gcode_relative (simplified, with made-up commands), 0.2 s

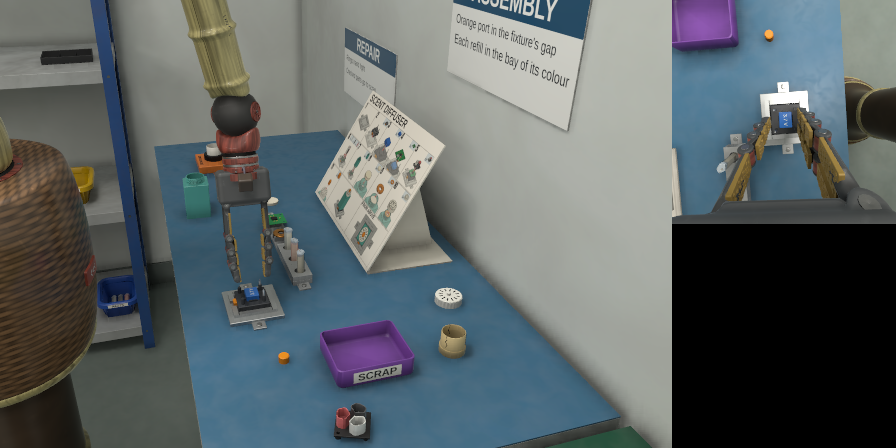R 467 52 84, 5 -27 -96, -99 -16 -1, 42. Base. Camera 505 -951 670, 10 89 -45, 99 -11 1

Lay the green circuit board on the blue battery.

G91 G1 X3.9 Y27.1 Z8.7 A1.0 B0.1 C-6.0 S62.1
